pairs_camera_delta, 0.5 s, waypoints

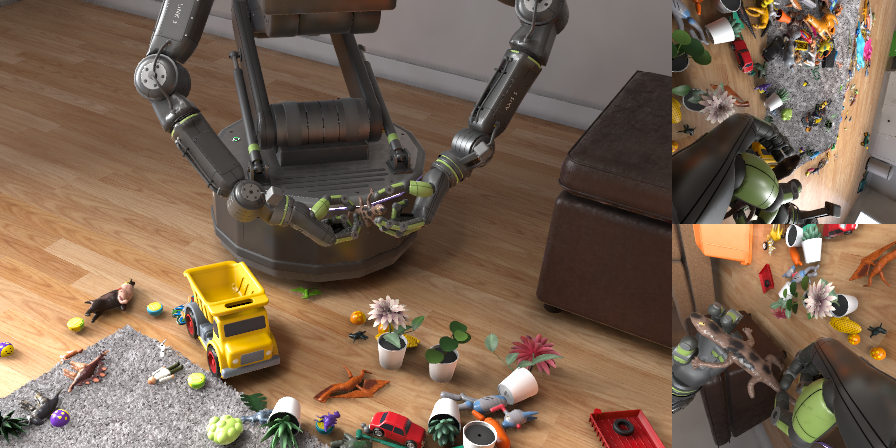R 46 -24 1583, 87 -38 31, 40 91 -2, 0, tips 18 35 107, 19 52 108, 7 44 68, -10 42 61, -21 40 55. L 84 -28 1472, -97 7 -24, -8 -100 3, 29, tips 15 -24 125, 24 -69 126, 6 -69 125, -10 -40 66, -22 -39 59. Camera 1119, 3 -85 -53

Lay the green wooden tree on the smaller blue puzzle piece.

R: position x=+0 y=+0 z=+0 rotation rx=-0.1 ry=+0.0 rz=+0.0 thumb thumb_x=+0 thumb_y=+3 thumb_z=-2 index index_x=+1 index_y=-3 index_z=-2 middle middle_x=+0 middle_y=+0 middle_z=-1 ring ring_x=+0 ring_y=+0 ring_z=+0 little little_x=+0 little_y=+0 little_z=+0 | L: position x=+1 y=+0 z=+3 grip=-19 thumb thumb_x=+0 thumb_y=-10 thumb_z=+0 index index_x=+0 index_y=+11 index_z=+0 middle middle_x=+0 middle_y=+9 middle_z=+0 ring ring_x=+0 ring_y=+0 ring_z=+0 little little_x=+0 little_y=+0 little_z=+0
